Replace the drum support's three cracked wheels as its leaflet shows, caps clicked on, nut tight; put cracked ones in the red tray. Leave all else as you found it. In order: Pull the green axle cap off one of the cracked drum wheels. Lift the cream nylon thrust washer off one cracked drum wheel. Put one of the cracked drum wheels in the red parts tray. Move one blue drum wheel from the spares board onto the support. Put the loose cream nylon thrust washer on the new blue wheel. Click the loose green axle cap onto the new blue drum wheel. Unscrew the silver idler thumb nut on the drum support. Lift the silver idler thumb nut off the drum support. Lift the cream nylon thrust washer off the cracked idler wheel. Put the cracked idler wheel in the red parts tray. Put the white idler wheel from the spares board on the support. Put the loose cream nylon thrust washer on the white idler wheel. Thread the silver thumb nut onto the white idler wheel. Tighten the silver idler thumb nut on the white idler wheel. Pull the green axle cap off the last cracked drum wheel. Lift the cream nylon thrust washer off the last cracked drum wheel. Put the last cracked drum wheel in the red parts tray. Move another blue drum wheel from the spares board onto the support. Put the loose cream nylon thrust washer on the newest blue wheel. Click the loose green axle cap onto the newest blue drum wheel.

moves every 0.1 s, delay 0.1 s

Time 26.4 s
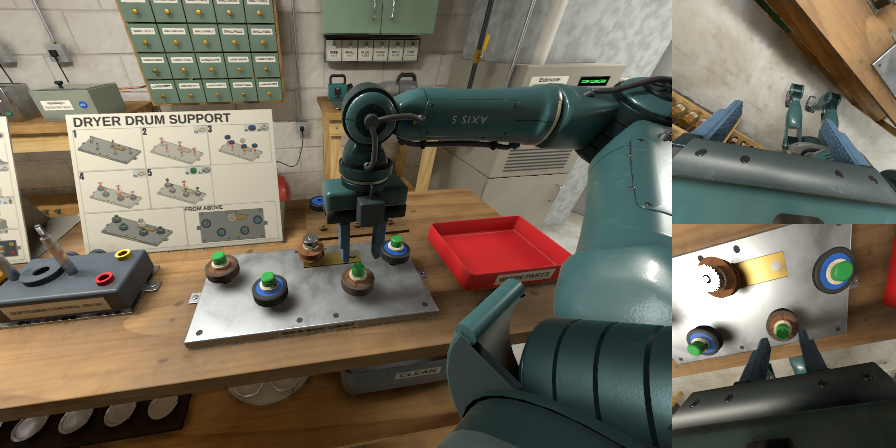C535 R510570337500600500599500516040e585517332 L404521248500600500580500560110e401487176 E463534

R500502500
hold
R500500500
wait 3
R500505500
R499509500
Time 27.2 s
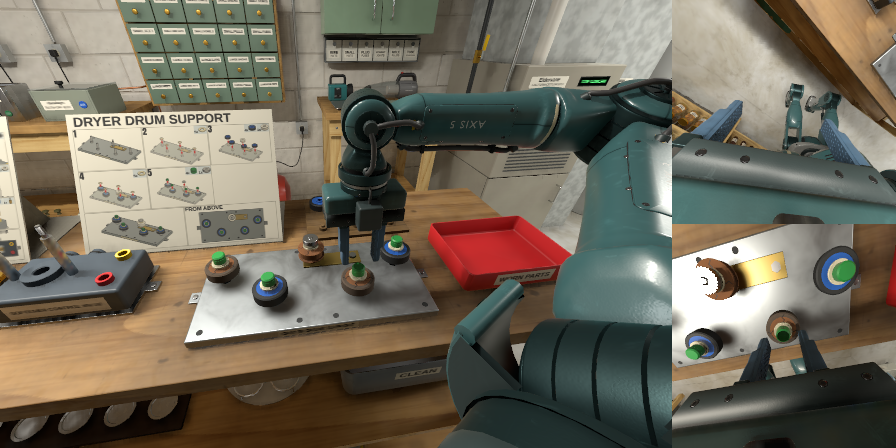C535 R510571337500600500599500515040e585518333 L404521248500600500580500560110e401487176 E463534

R500512500500501501500
R500512500
R500509500
R500506500
R500503500
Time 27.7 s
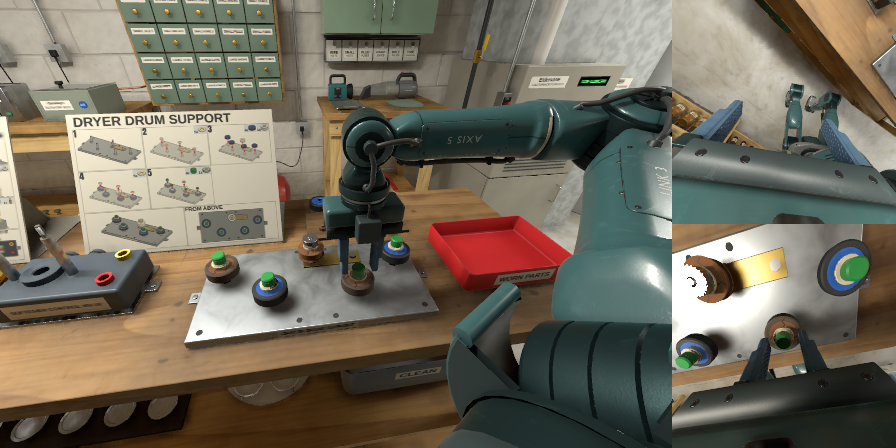C535 R510576337500600500599500514040e585520333 L404521248500600500580500560110e401487176 E463534

hold
hold
R500500500499500500460
hold
hold
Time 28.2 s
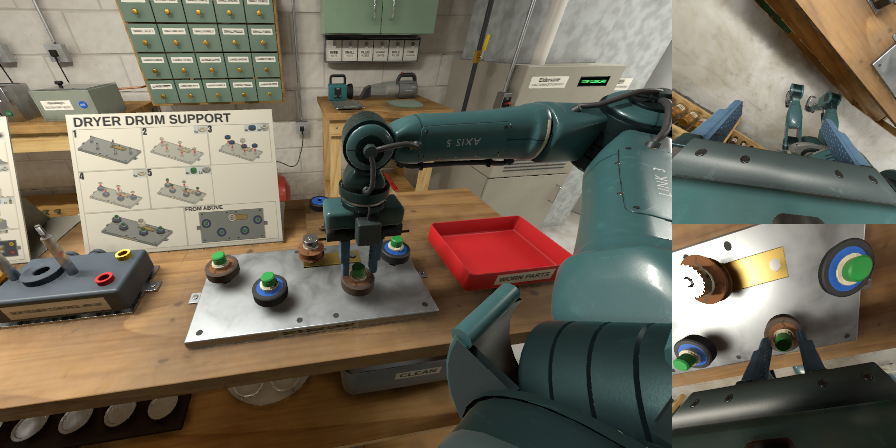C535 R510577337500600500599501514032e585520333 L404521248500600500580500560110e401487176 E463534

hold
hold
hold
R501495500
R502487500
R510483502
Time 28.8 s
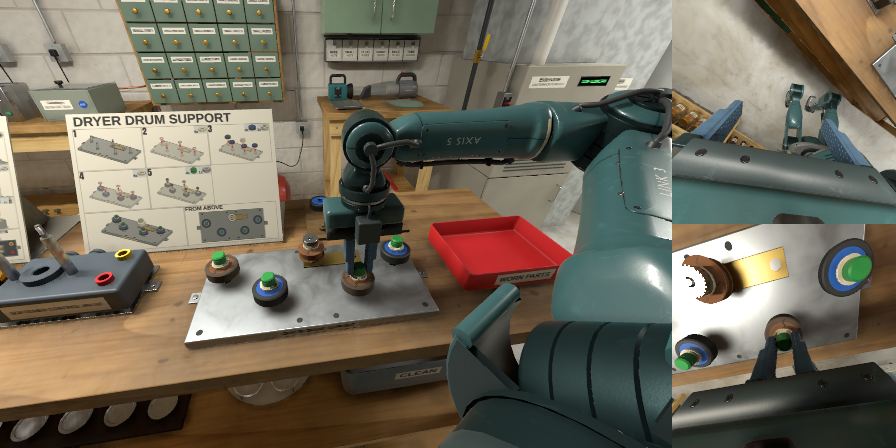C535 R510576337499600499599501514021e585520333 L404521248500600500580500560110e401487176 E463534

R524489504
R534499505500499499500
R537508506
R530517505
R518526503
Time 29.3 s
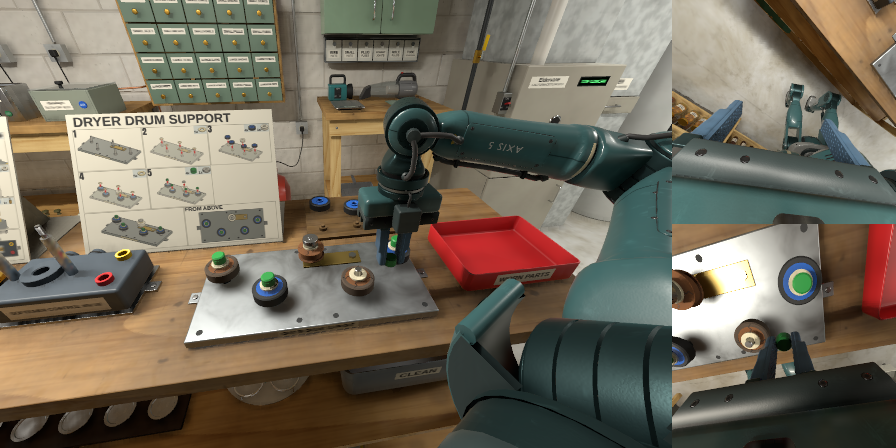C535 R525575340500600500599500515021e596530327 L404521248500600500580500560110e401487176 E463534

R509529501
R503526500
R500520500
R500514500
R500508500
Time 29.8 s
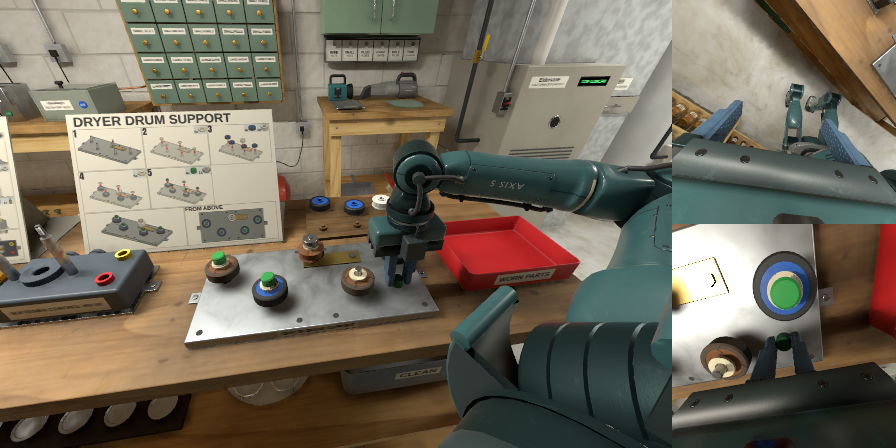C535 R529588340501600500599499515021e601537323 L404521248500600500580500560110e401487176 E463534

hold
hold
R500500500500500500523
hold
hold
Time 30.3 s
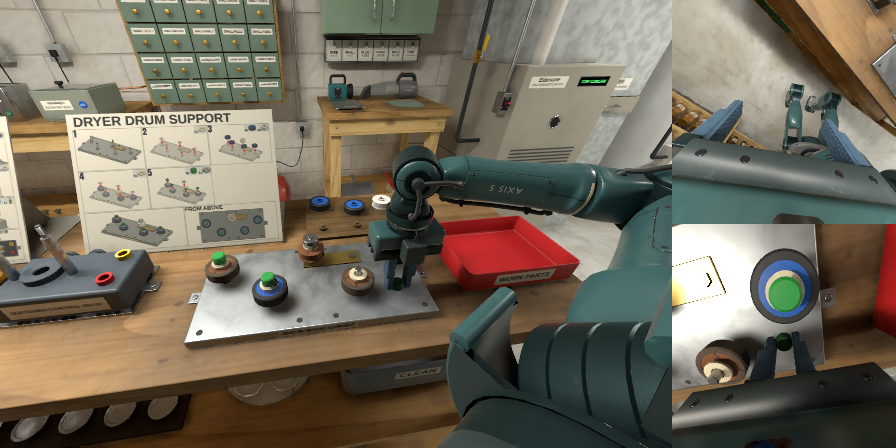C535 R529589340500600500599500515027e601538323 L404521248500600500580500560110e401487176 E463534

hold
hold
hold
R500499500
R500491500
R499481500
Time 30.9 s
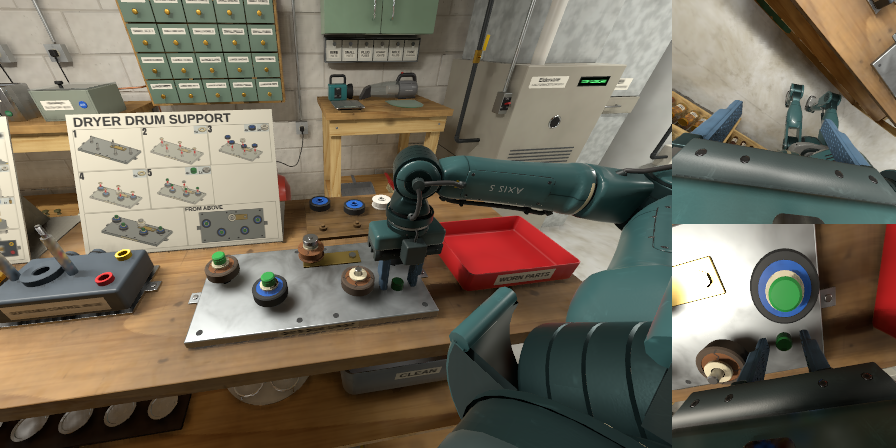C535 R529589340500600500599500515044e601538323 L404521248500600500580500560110e401487176 E463534

R498472500
R495469499
R482475497
R469484495
R464493494500500500500
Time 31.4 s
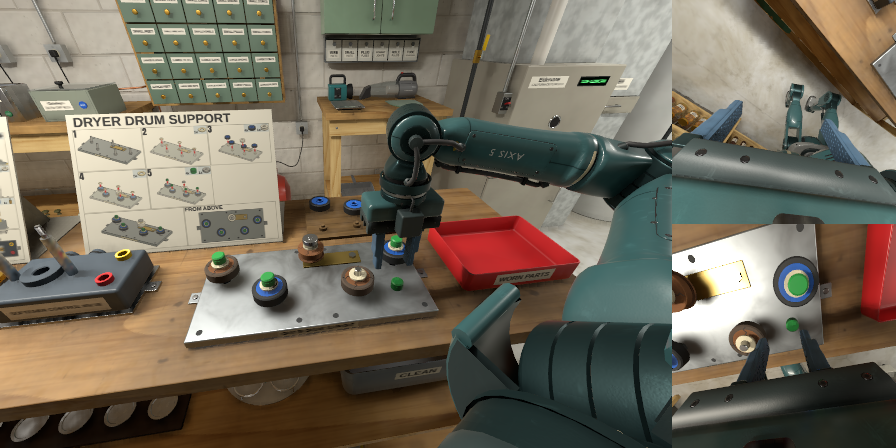C535 R523575339500600500599500515044e597532326 L404521248500600500580500560110e401487176 E463534

R467499495
R477507496
R488514498
R496514499
R499510500
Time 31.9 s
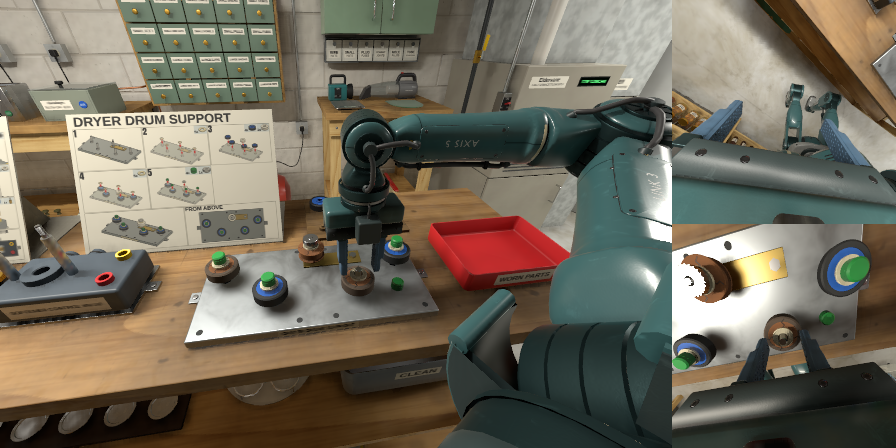C535 R510577337501600500599500515044e585522334 L404521248500600500580500560110e401487176 E463534

R500506500
hold
R500500500
hold
R500499500500500500460
R500500500500500500460
R500500500500500500460
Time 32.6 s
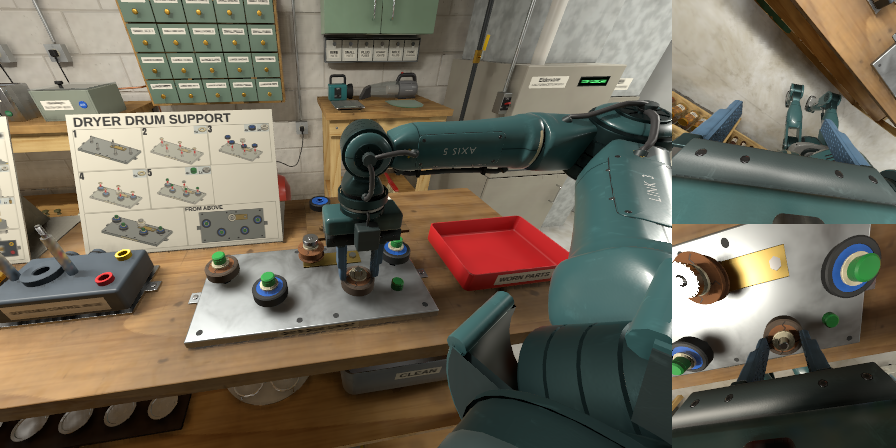C535 R510579337500600500599500515043e585523334 L404521248500600500580500560110e401487176 E463534

R500500500500500500466
hold
hold
R500498500
R500490500
R502483500
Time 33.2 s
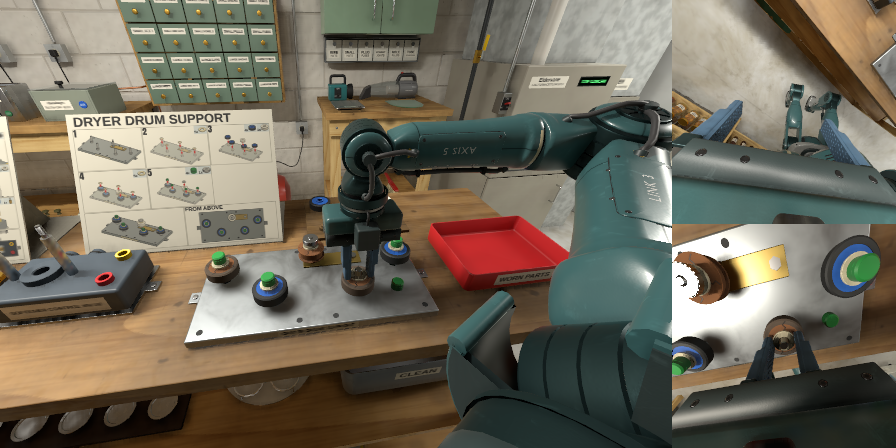C535 R510579337500600500599500515029e585523334 L404521248500600500580500560110e401487176 E463534

R513482498
R527485496
R540491495
R547498494
R544506494
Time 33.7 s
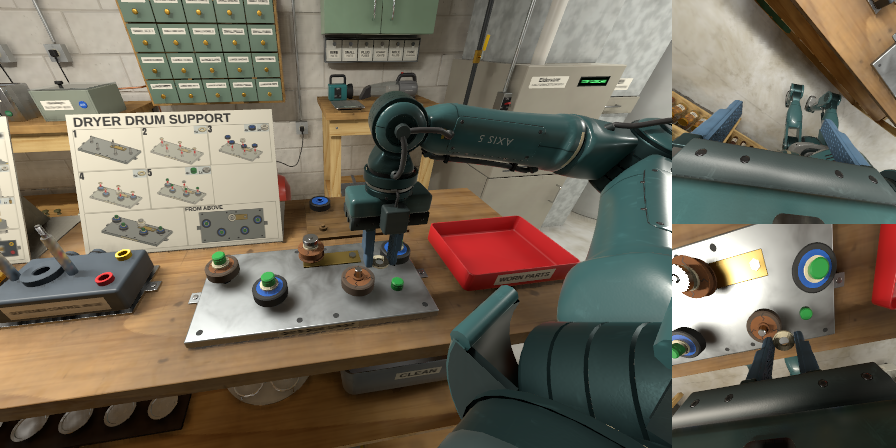C535 R521571336499600500599500515029e595529328 L404521248500600500580500560110e401487176 E463534

R535514495
R520524497
R507532499
R501530500
R500525500
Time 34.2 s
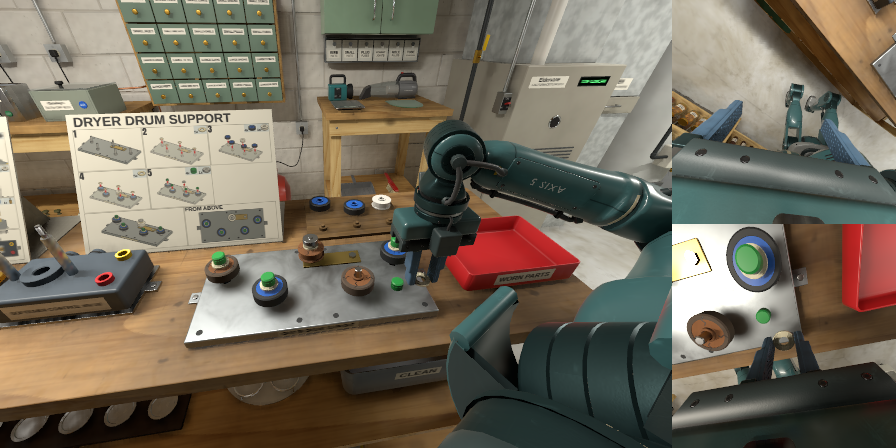C535 R536581334500600500599500515029e606544316 L404521248500600500580500560110e401487176 E463534

R500518499
R499511500
R499506500
hold
hold
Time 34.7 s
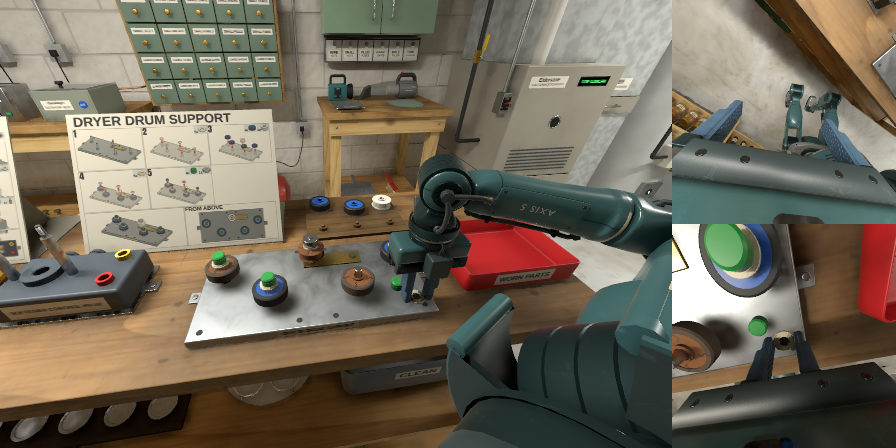C535 R536590334500600500599500515029e607545315 L404521248500600500580500560110e401487176 E463534

hold
R500500500500500500540
hold
hold
hold
hold
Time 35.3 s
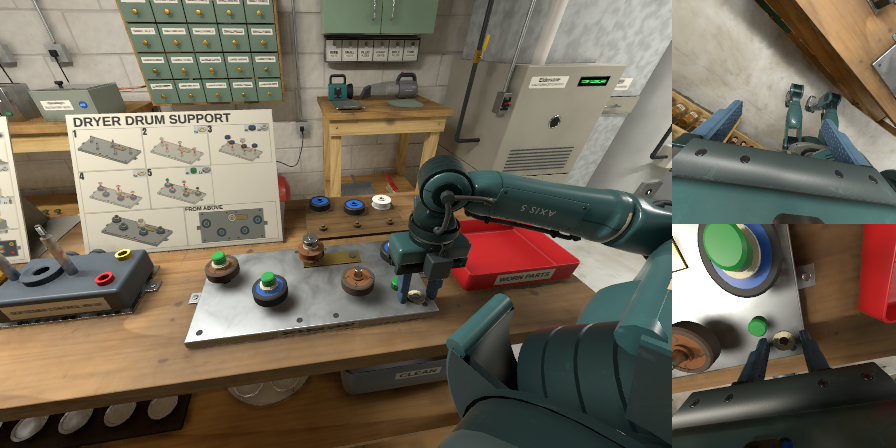C535 R536590334500600500599500515047e607545315 L404521248500600500580500560110e401487176 E463534

hold
hold
hold
R500495500
R500487500
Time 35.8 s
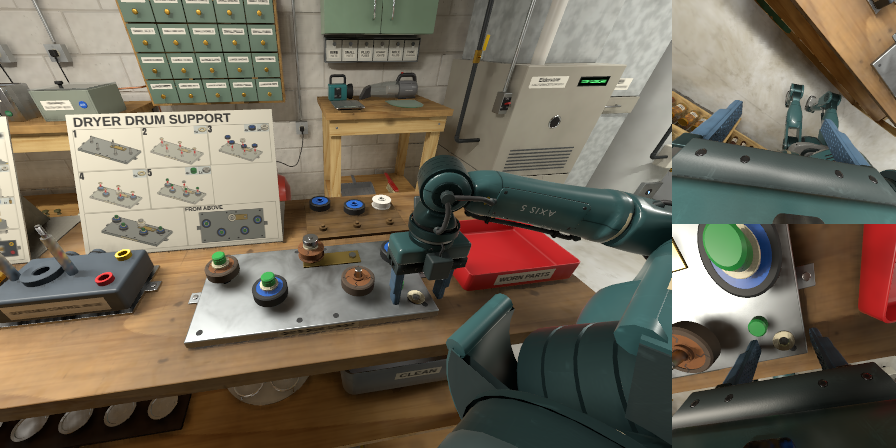C535 R536590334500600500599500515069e607545315 L404521248500600500580500560110e401487176 E463534

R500479500
R500472500
R494471501
R482476503
R471484504500500500500
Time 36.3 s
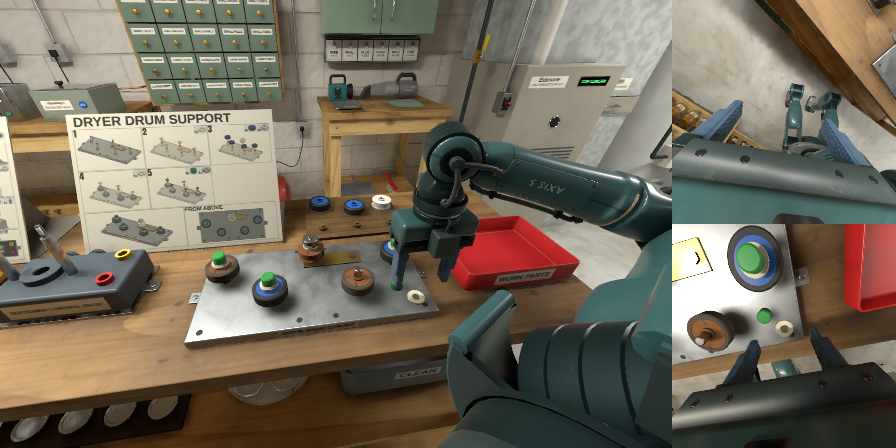C535 R535578334500600500599500515069e605542318 L404521248500600500580500560110e401487176 E463534

R462492506
R458497506e466465527
R459500506
R469504504
R483513502
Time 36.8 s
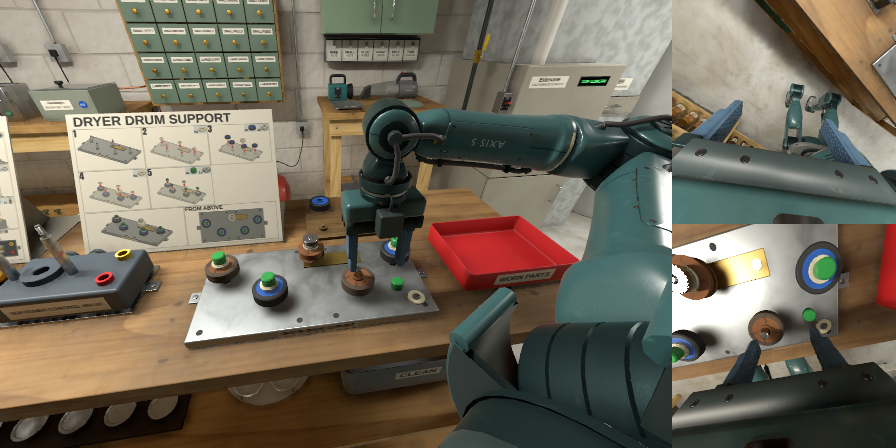C535 R515573337500600500599499515069e589525332 L405521248500600500580500560110e401487176 E463534

R493519502
R498520501
R500517500
R500513499
R500507499
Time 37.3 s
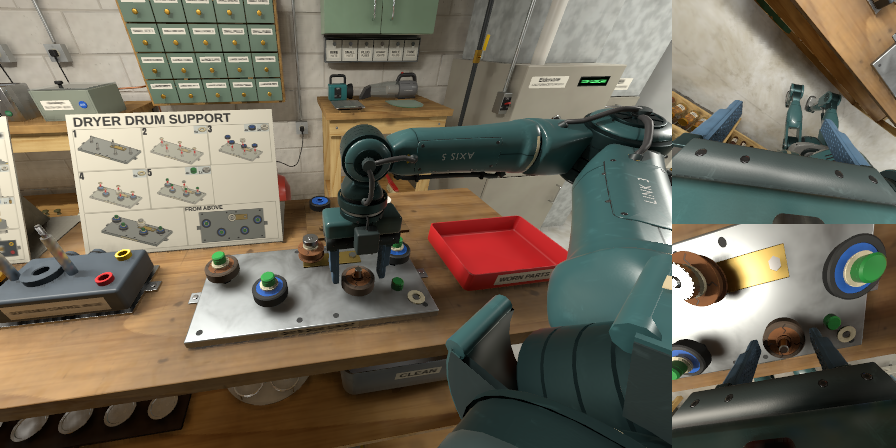C535 R510582338500600500599500515069e585525335 L404521248500600500580500560110e401487176 E463534

R500503500
hold
hold
hold
R500500500500500500460
R500500500500500500460
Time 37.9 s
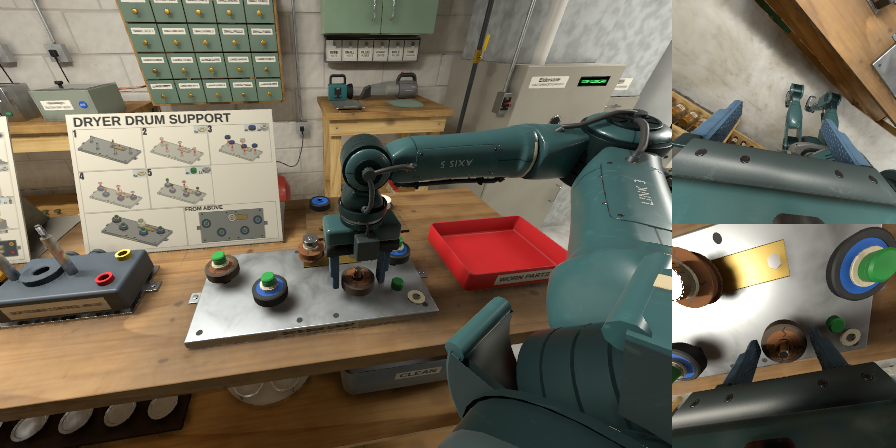C535 R510584337500600500599500515069e585526335 L404521248500600500580500560110e401487176 E463534

R500500500500500500460
R500500500500500500460
R500500500500500500490
R500500500500500500490
R500495500500500500490
R500487500
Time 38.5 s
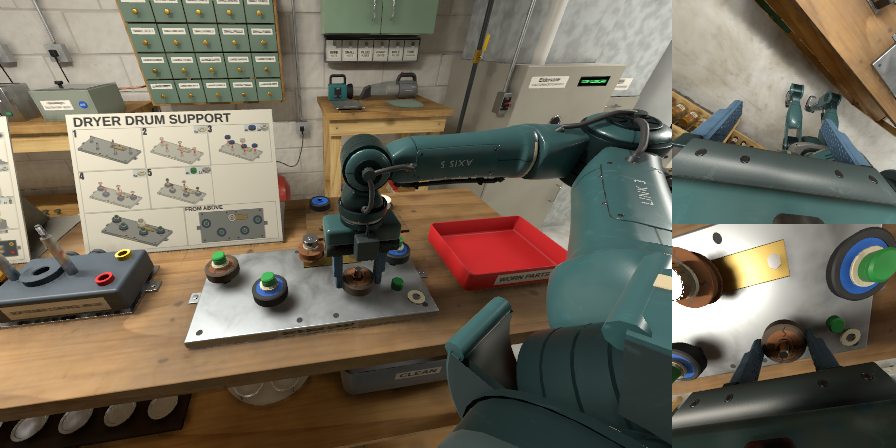C535 R510584337500600500599500515057e585526335 L404521248500600500580500560110e401487176 E463534

R500478501
R500471501e501488497
R509473502
R524483507
R537493511
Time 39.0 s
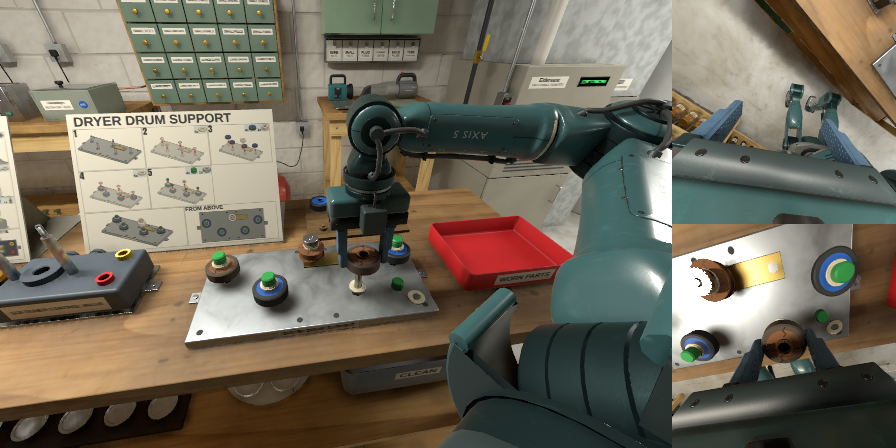C535 R513571338500600500599500515057e586523333 L405521248500600500580500560110e401487176 E463534

R544498512
R547500513
R548500513500499499500
R547500513
R547500513
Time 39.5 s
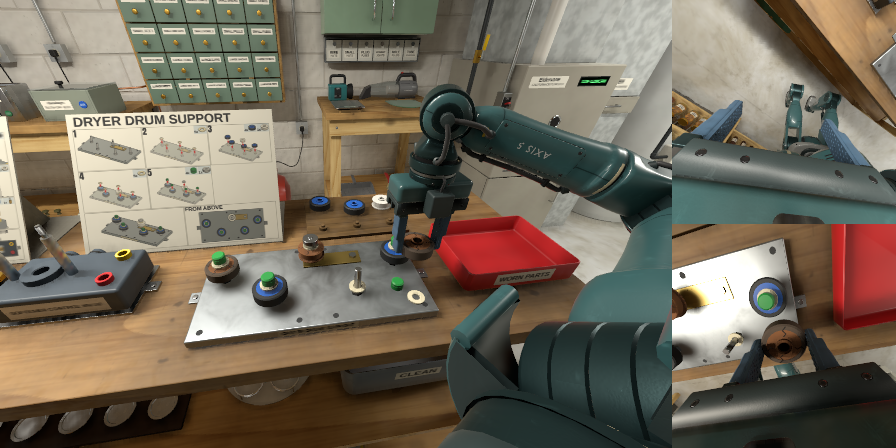C535 R538571345499600500599501516057e603539321 L404521248500600500580500560110e401487176 E463534

R547500514
R547500514e516513474
R546500513500499500500e516503472
R544500512e512499477
R539501511e510498480
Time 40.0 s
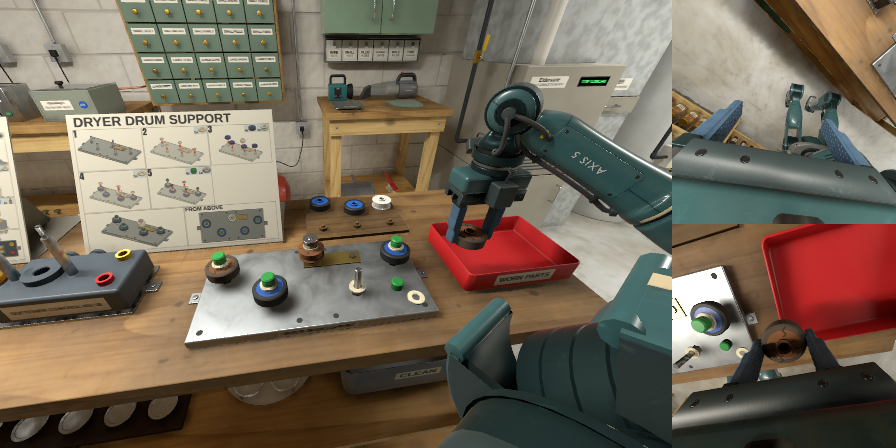C535 R563571352499600499599501516057e612549307 L405522248500600500580500560110e401488176 E463534

R534503510e509495482
R526507508e507493485
R515513504e505493488
R506514502e505493489
R502512501e503495493
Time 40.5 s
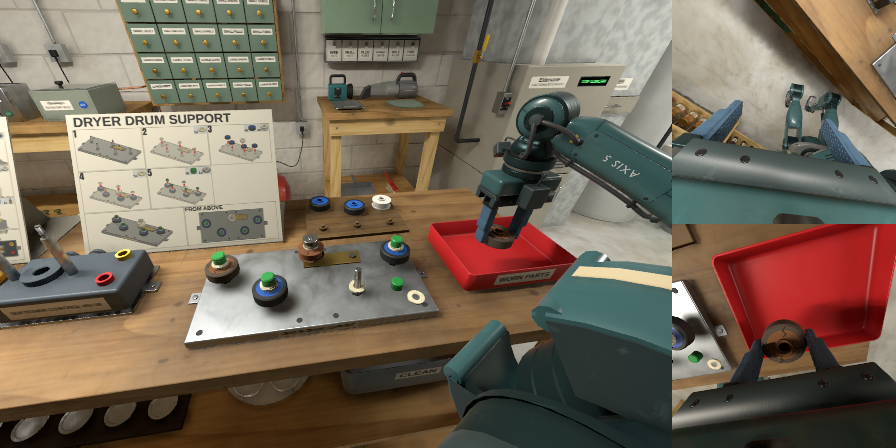C535 R577575355499600499599501516057e616546298 L405521248500600500580500560110e401487176 E463534

R500507500e502496496
R500503500e501498498
hold
hold
hold
hold
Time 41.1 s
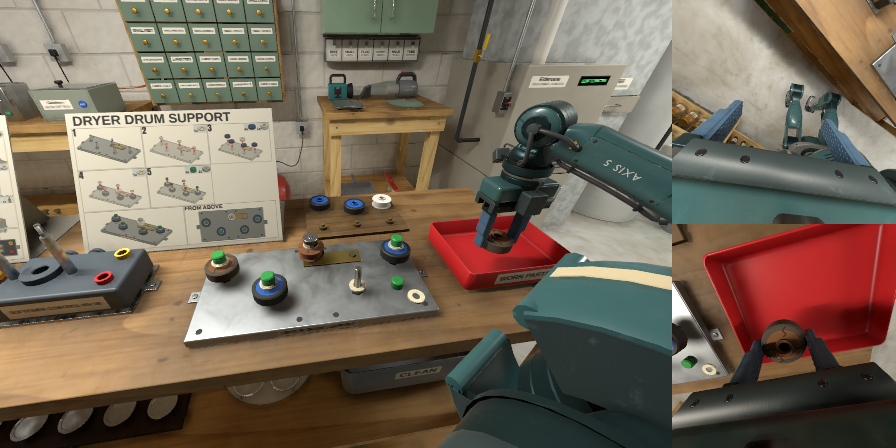C535 R578577356500600500599500516057e617543296 L405521248500600500580500560110e401487176 E463534

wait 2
R500506500
R500513499
R500518499e502494494
R500521500e502494494
R500520500e501495497
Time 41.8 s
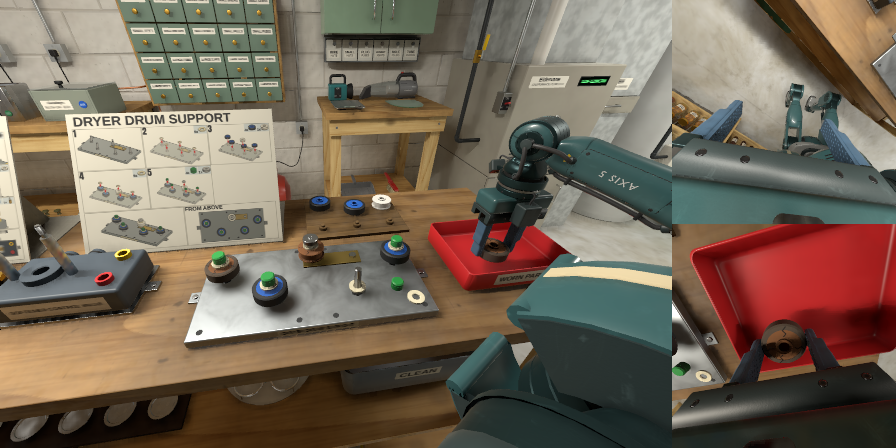C535 R578584355500600500599500516057e617543294 L405522248500600500580500560110e401488176 E463534

R500517500e501498497
R500513500e501500497
R500508500e500501499
R500504500
hold
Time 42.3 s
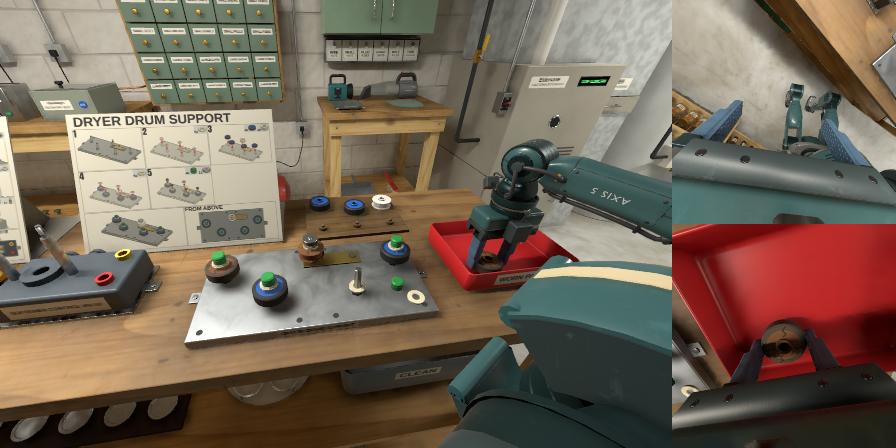C535 R578591356500600500599500516057e618542293 L405521248500600500580500560110e401487176 E463534

hold
hold
R500501500500500500513
hold
hold
hold
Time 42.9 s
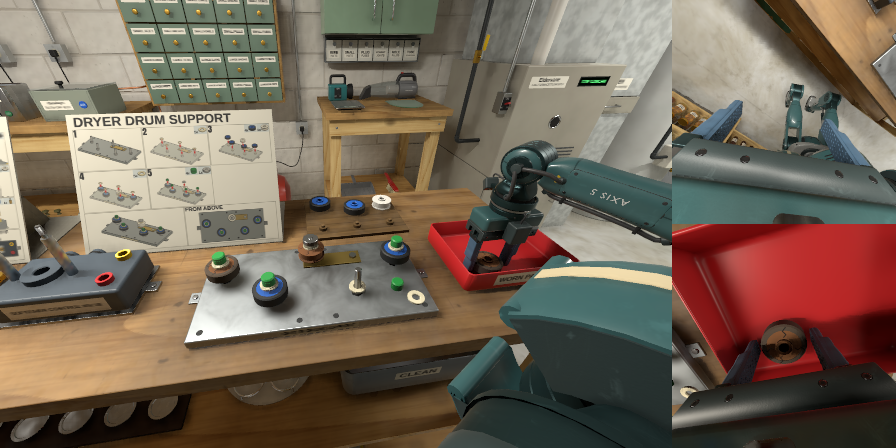C535 R578592356500600500599500516070e618542293 L404522248500600500580500560110e401487176 E463534

R500494500
R500485500
R498477501
R496471503
R487474511500499500500
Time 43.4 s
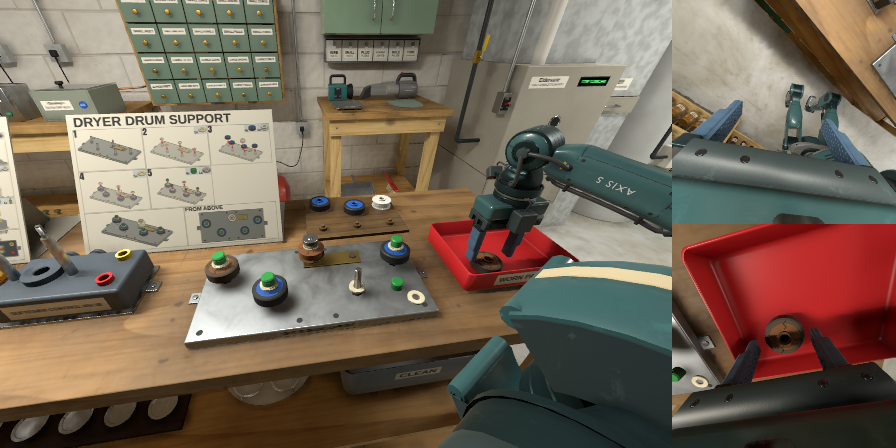C535 R577584356500600500599500516070e617541294 L404522248500600500580500560110e401487176 E463534

R474486521
R465496529500499500500
R461499532500498500500
R459500533
R459501533500499500500
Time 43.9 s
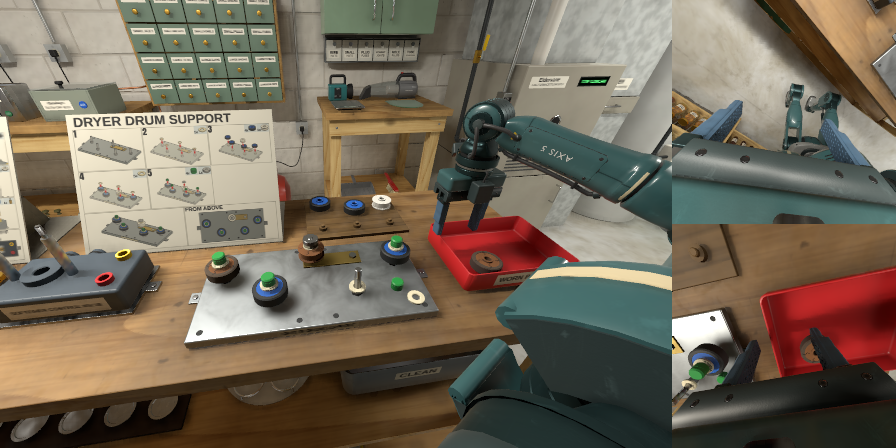C535 R561578369500600500598500519070e609539311 L404522248500600500580500560110e401487176 E463534

R459500534501498500500
R459500533501498500500
R459500533e461497533
R460500534501499500500e459495530
R461500533501498500500e457495527
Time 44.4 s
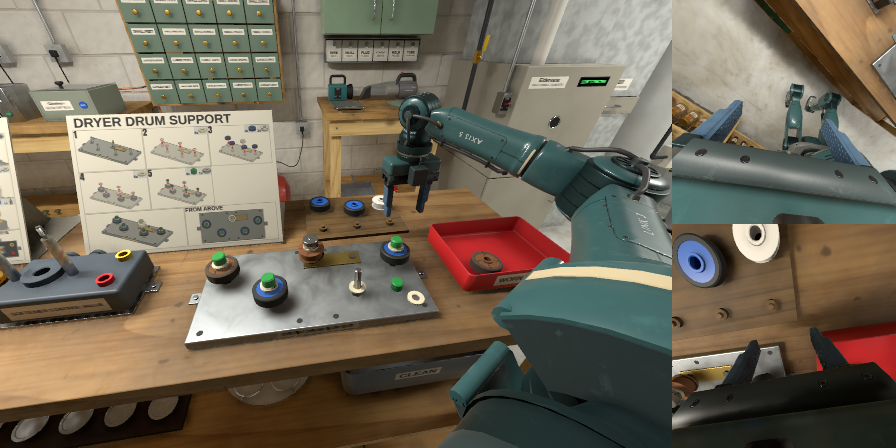C535 R538579388500600499598500521070e590539333 L405522248500600500580500560110e401488176 E463534

R461500532
R464500530501499500500
R468500527501498500500
R474501523
R479501519
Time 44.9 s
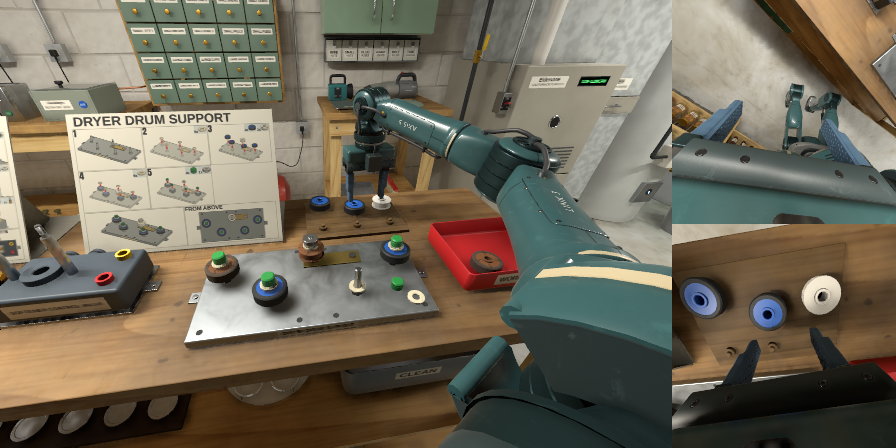C535 R518578404500600499597500524070e565536345 L405521248500600500580500560110e401487176 E463534

R485503513
R491505508
R497505504
R499503502
hold
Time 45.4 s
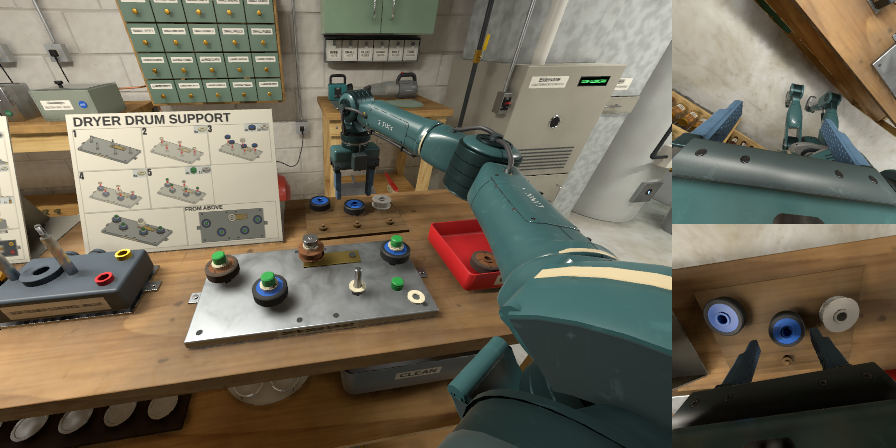C535 R513580409500600500597500524070e554536348 L405521248500600500580500560110e401487176 E463534

hold
hold
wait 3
R503506500500499500504
R505512501
R504517501
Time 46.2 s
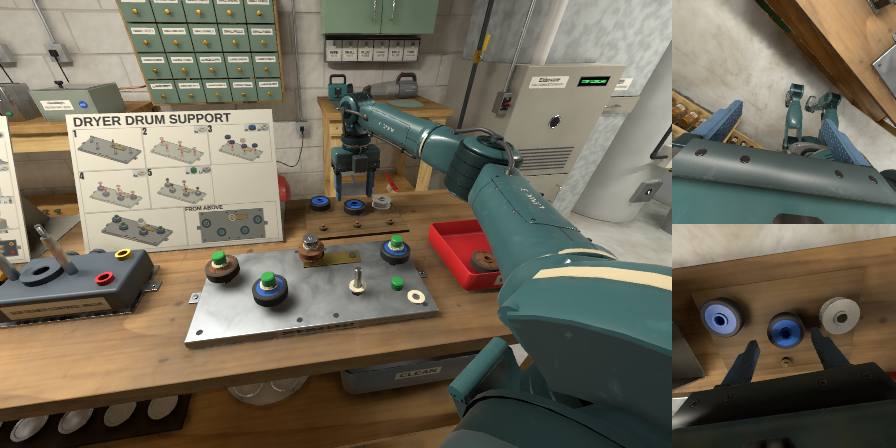C535 R514582409500600500597500525074e554537348 L404521248500600500580500560110e401487176 E463534

R501518500
R500515500
R500511500
hold
R500501500
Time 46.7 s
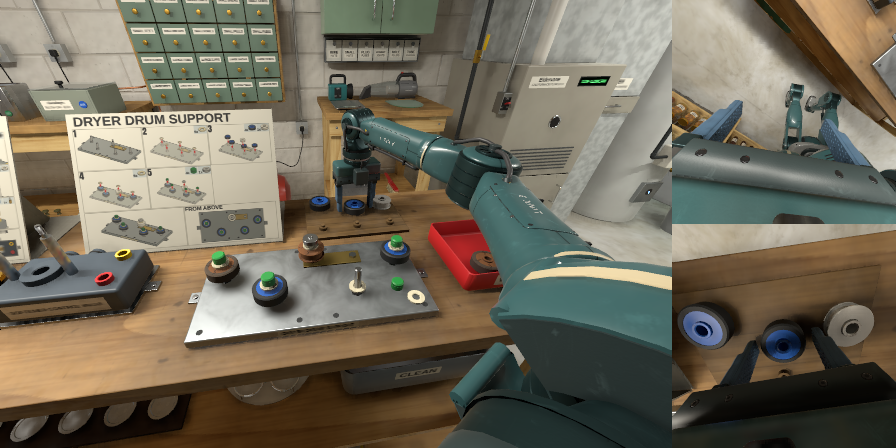C535 R514589410500600500597500525074e555540348 L404521248500600500580500560110e401487176 E463534

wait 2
R500500500500500500460
R500500500500500500460
R500500500500500500460
R500500500500500500460
R500500500500500500490
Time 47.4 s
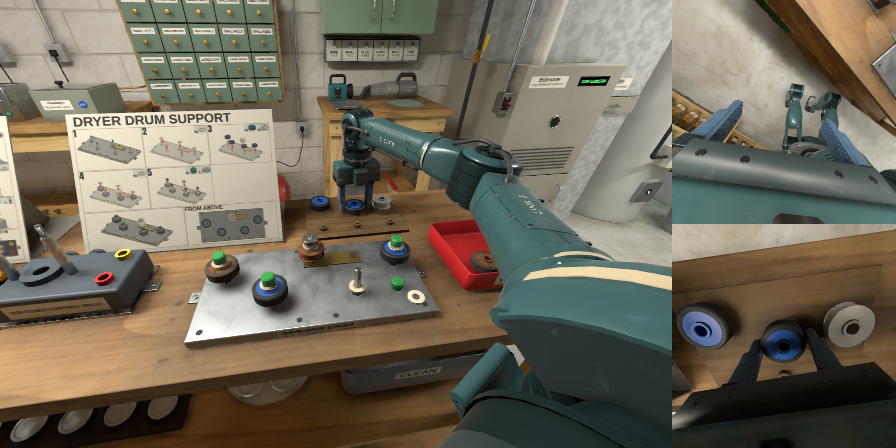C535 R514589410500600500597500525058e556540348 L404521248500600500580500560110e401487176 E463534

R500500500500500500490
R500495500500500500490
R500486500
R500476500
R500468500
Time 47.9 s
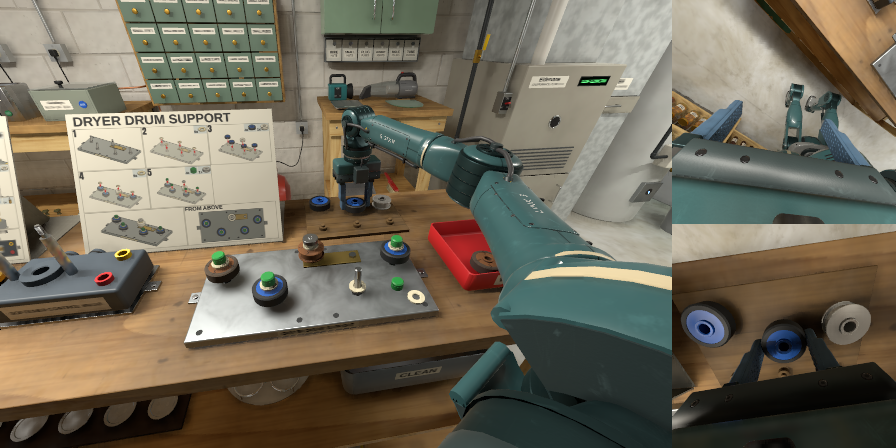C535 R514587410500600500597500525057e555539348 L404521248500600500580500560110e401487176 E463534

R500465496
R499466489
R499472480
R499480469499502500500
R498488459
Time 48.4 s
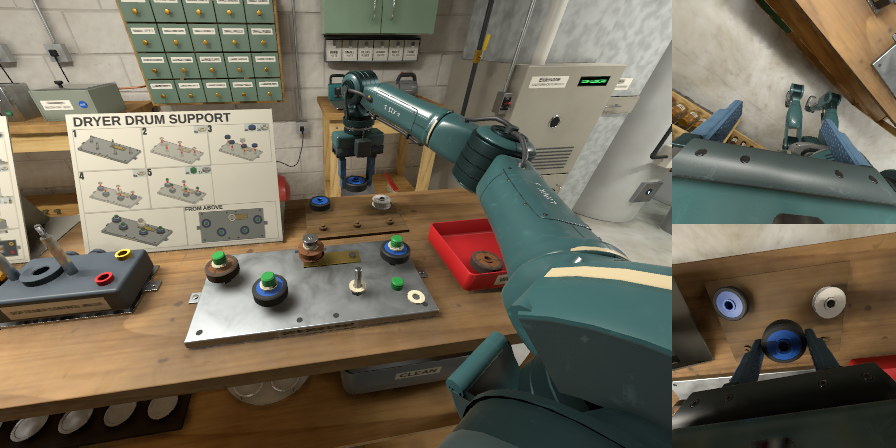C535 R514569405500600501597500525057e558533347 L404521248500600500580500560110e401487176 E463534

R498493452499502500500
R498497448499503500500
R497499447e526500490
R497500446499502500500
R498500447499503500500
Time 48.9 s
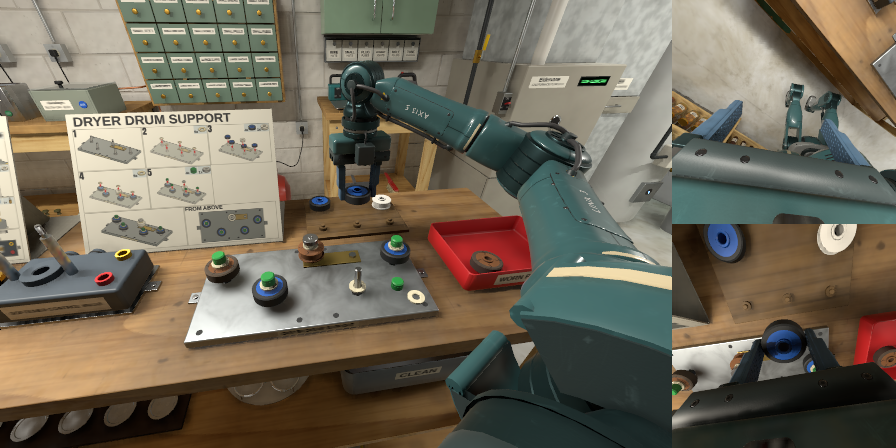C535 R512566379500600501598500521057e573533342 L404521248500600500580500560110e401487176 E463534

R498501448
R497501449499502500500
R497500452499502500500
R498500459499502500500
R499501466
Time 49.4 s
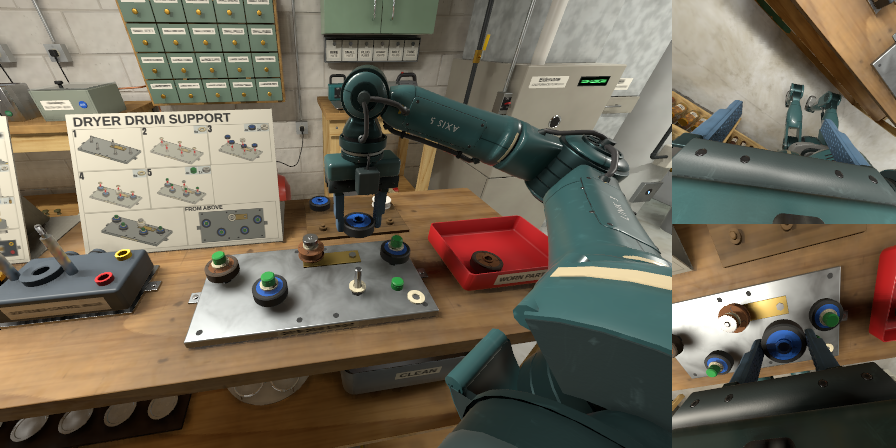C535 R511566351500600501599500517057e581534339 L404521248500600500580500560110e401487176 E463534

R499502472498501501500
R498503479499501501500
R499505487
R499505494
hold
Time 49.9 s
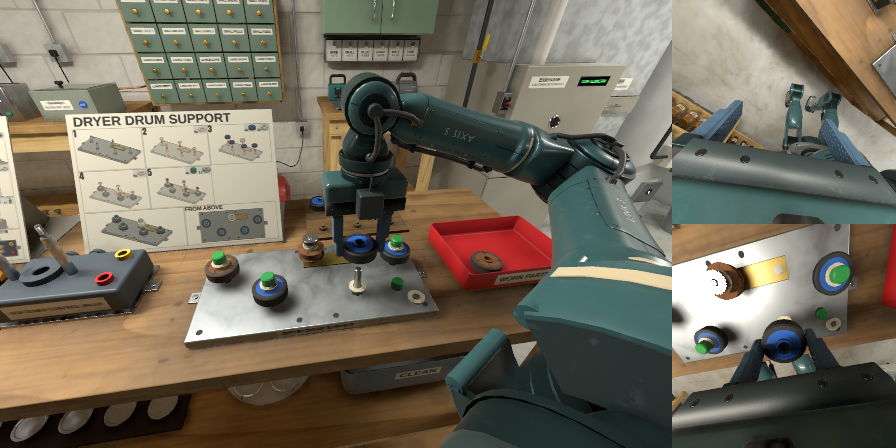C535 R510567338499600501599500515057e582534338 L404521248500600500580500560110e401487176 E463534

hold
hold
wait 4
R501507500
R501515500
R501521500
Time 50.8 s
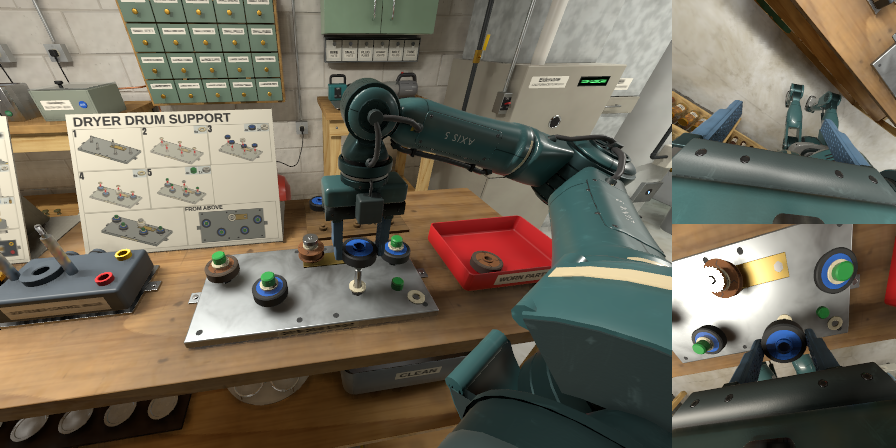C535 R510569337499600500599501515057e582535338 L404521248500600500580500560110e401487176 E463534

R500524500
R500524500
R500521500
R500516500500500500500
R500512500
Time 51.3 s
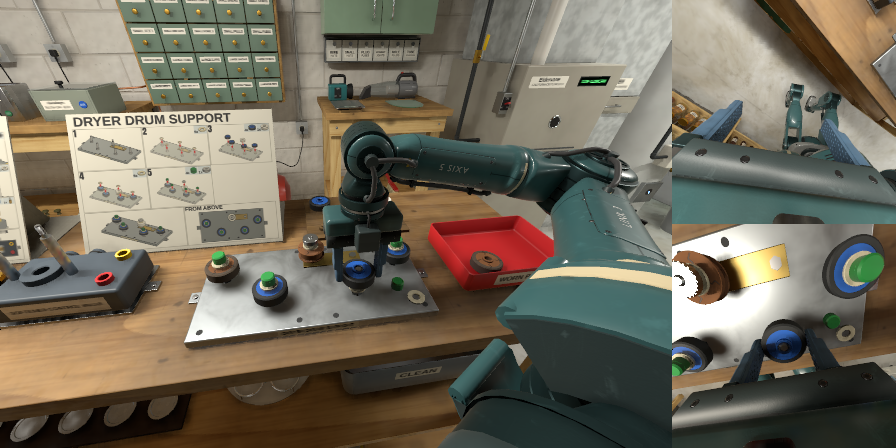C535 R510581338500600500599500515057e584539337 L404521248500600500580500560110e401487176 E463534

hold
hold
R500501500
hold
R500501500500500500511
hold
